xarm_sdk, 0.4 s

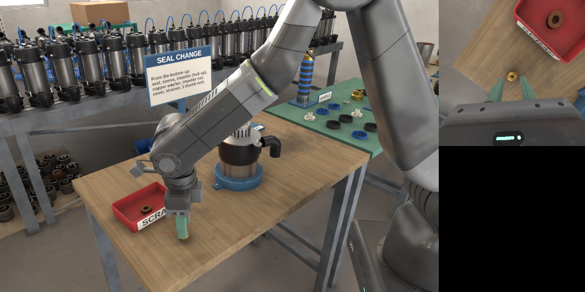R 558 -9 43, 0 -1 -100, 11 -99 1, 36. Camera 400 492 534, 13 -86 -49, -99 -15 -1
arm.set_servo_cartesian([558.3, -9.3, 43.1, 179.7, 0.0, 6.3])
arm.set_gripper_position(280)

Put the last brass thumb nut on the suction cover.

arm.set_servo_cartesian([559.7, -11.2, 29.6, 179.7, 0.0, 6.3])
